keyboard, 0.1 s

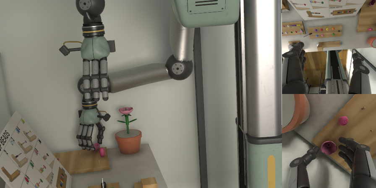R -231 542 1507, 0 100 -1, -54 -1 -84, 51, tips 0 -35 145, 23 34 147, 0 34 147, -23 34 147. L -134 237 1094, 0 100 0, 3 0 100, 126, tips 0 76 145, 23 -74 147, 0 -74 147, -23 -74 147. Base. Camera 589, -2 23 97, 100 8 0

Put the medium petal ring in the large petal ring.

R> x6 thumb 0 1 0 index 0 -3 0 middle 0 -3 0 ring 0 -3 0
